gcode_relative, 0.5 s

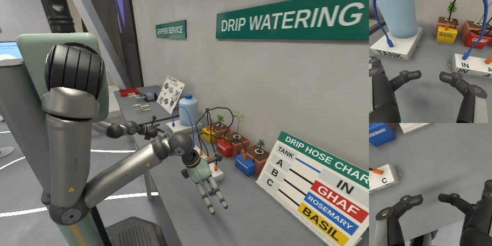R 398 -331 938, 43 -14 -89, -29 -96 0, 28, tips 0 -23 129, 23 103 129, 0 22 131, -23 101 131. L 407 167 908, 87 12 -47, 14 -99 0, 34, tips 0 26 129, 23 -100 131, 0 -25 131, -23 -100 131. Base. Camera 115 -714 1452, 38 80 -46, 90 -44 -3

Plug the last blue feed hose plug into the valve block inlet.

T1 G91 G1 X0.2 Y0.4 Z0.1 A0.0 B0.0 C0.0 S28.2
T2 G91 G1 X-40.4 Y107.2 Z21.6 A-4.3 B25.7 C5.9 S71.9
T2 M100 (thumb) 0.0 17.1 15.8
T2 M100 (middle) 0.0 -15.6 14.9
